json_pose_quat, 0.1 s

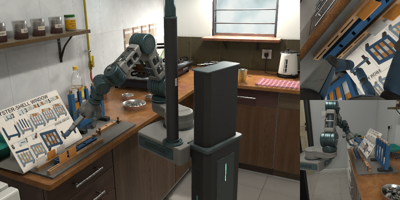R 347 362 948, 47 16 -87, 82 30 50, 13, tips 0 0 152, 126 0 136, 0 32 158, -127 0 135. Base. Camera -1015 1099 1548, 73 -62 -30, -66 -75 -4
{"arm": {"position": [0.347, 0.362, 0.948], "rotation": [0.150, 0.556, 0.791, 0.209], "gripper": 0.013, "thumb": [0.000, 0.000, 0.152], "index": [0.126, 0.000, 0.136], "middle": [0.000, 0.032, 0.158], "ring": [-0.127, 0.000, 0.135]}, "base": [0.000, 0.000, 0.000]}

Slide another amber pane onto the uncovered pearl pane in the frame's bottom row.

{"arm": {"position": [0.315, 0.406, 0.934], "rotation": [0.149, 0.555, 0.791, 0.211], "thumb": [0.000, -0.001, 0.152], "middle": [0.000, 0.033, 0.158]}}
